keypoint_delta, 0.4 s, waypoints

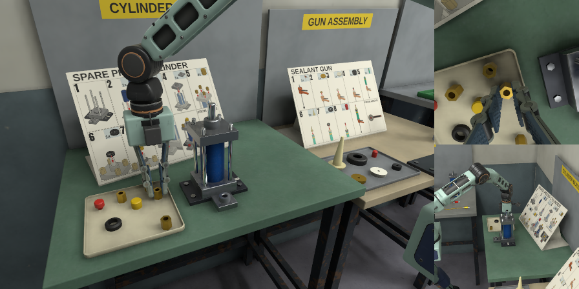R -144 363 531, 0 100 0, 93 0 36, 18. Base. Camera 400, 0 44 90, 100 1 0

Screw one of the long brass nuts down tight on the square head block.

R517381510506501502492501500 B500500500
